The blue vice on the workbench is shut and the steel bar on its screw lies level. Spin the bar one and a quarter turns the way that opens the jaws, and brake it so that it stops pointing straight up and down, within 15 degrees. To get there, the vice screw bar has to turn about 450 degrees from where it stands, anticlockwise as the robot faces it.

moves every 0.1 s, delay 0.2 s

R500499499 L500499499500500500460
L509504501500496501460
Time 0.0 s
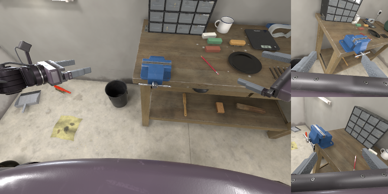C558 R586583330446534577567462563110e615591209 L437599347563540567577476441110e379586228

L522511505500491503460
L533516508499487505500
L540519507499486506460
L542521505499486506460e507514525
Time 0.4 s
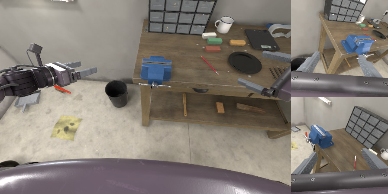C558 R586583330446534577567462563110e615591209 L443603349556542572583478449088e380587229

L542521502499487506460e517528526
L542520499499490506460e527537523
L543520497499492506463e533538520
L544521495499494506500
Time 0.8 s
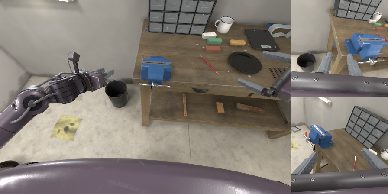C558 R586583330446534577567462563110e615591209 L462612351536548580593485467030e383593239

L545521492498496506500
L544521489497498506500
L544522487498500506500
L538520486498501505500
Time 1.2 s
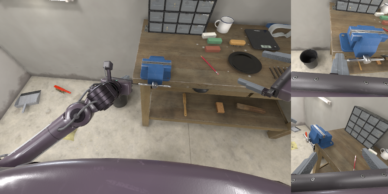C558 R586583330446534577567462563110e615591209 L479620350525552581596493475000e396607249

L529516487498502504500e516499532
L518510490e509496522
hold
R498499498
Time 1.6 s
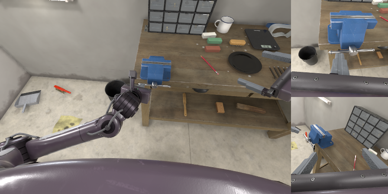C558 R586583330446534577567462563110e614591209 L497629345522557579596500473000e404608265

hold
hold
hold
hold
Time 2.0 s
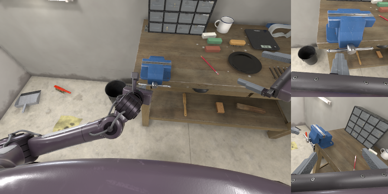C558 R586583330446534577567462563110e615591209 L498630344522557579596500473000e405608268

L499499498
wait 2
L500499501
L500501512
L500504522
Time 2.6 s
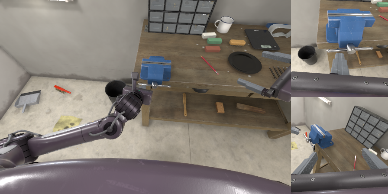C558 R586583330446534577567462563110e615591209 L498630344522557579596500473000e405608268

L500507524
L499509521500500500500
L497513514
L496517507e504504495
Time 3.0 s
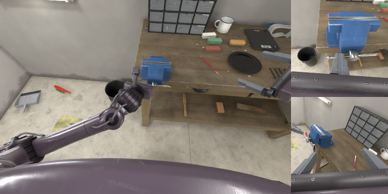C558 R586583330446534577567462563110e615591209 L498631352522557579596500473000e408611266

L496523501e502504494
L498531499
L507539498
L517541496
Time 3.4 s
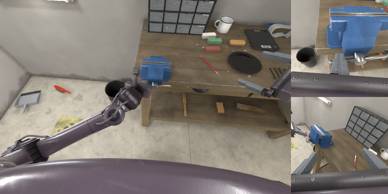C558 R586583330446533577567462563110e614591209 L498638357522557579596499473000e410612265

L530533494
L540519493
L545501491e539507512
L546486490e537503514
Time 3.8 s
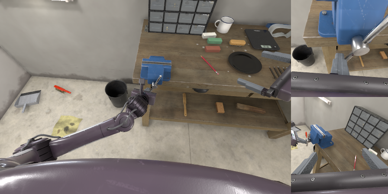C558 R586583330446534577567462563110e615591209 L505653356522557579597500474000e418615266

L541471491e526494523
L530459494e515488527
L513452498e500485526
R498499499 L496450500e489486518
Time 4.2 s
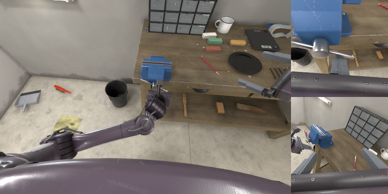C558 R586583330446534577567462563110e615591209 L522649353521558579597500474000e431615274

L479453503
L466462504
R498499498 L457481504e464499482
L452497505
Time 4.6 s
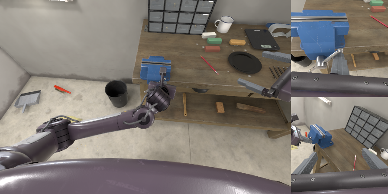C558 R585583330446534577567462563110e614591209 L520631352521558578596500474000e426610280

R497499500 L453515504
L457528504
L472540501
L487546498e498502494
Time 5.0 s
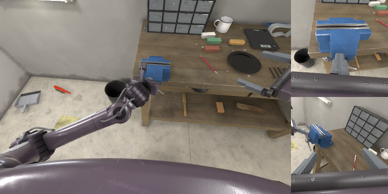C558 R585583330446533577567462563110e614591209 L503630354523557579596499472000e411611269

L503544496e511507499
L515539494e520509504
L520526494
L519516495
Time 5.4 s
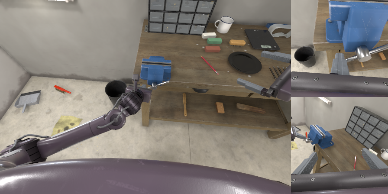C558 R585583330446534577567462563110e615591209 L499646355523556580596499473000e410612265

R499499498 L514507496
L510503496
L504501497
hold
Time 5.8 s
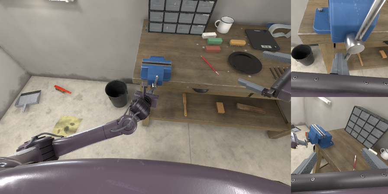C558 R586583330446534577567462563110e614591209 L506654354522557579596500474000e417615267

hold
L489497486500500500540
L480494473500500500540
L478488464500500500540
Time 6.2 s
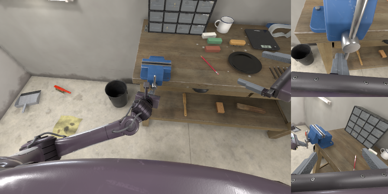C558 R586583330446534577567462563110e614591209 L508655353522557579596500474000e418615268

L482483460500500500540e479494488
L487481464500500500540e486496490
L491483472500500500540
L495490485500500500540
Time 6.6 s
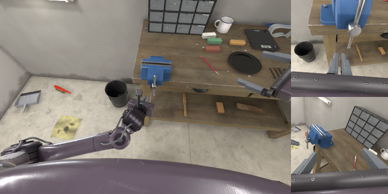C558 R585583330446534577567462563110e615591209 L500650339522557579596500473013e408612263

L498496495500499500540
R499499499 L499499499500499500540
L500499500500500500539
hold
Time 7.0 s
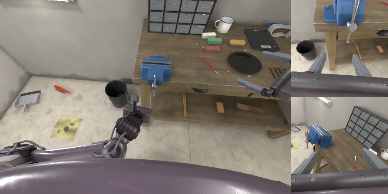C558 R586583330446534577567462563110e615591209 L497645332522558579596500473064e405611261

L499499499
hold
hold
hold
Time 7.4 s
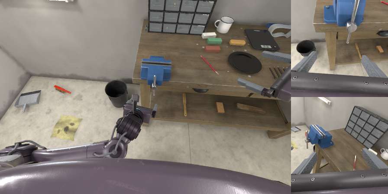C558 R586583330446534577567462563110e615591209 L497645331522558579596500473110e406611261

hold
hold
hold
hold
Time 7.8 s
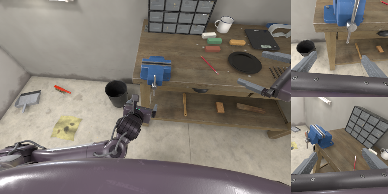C558 R586583330446534577567462563110e615591209 L497645331522558579596500473110e406611261

hold
hold
hold
hold
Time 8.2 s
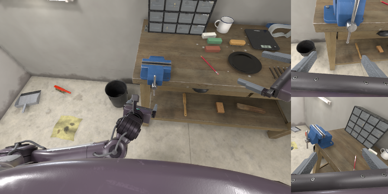C558 R586583330446534577567462563110e615591209 L497645331522558579596500473110e406611261

done
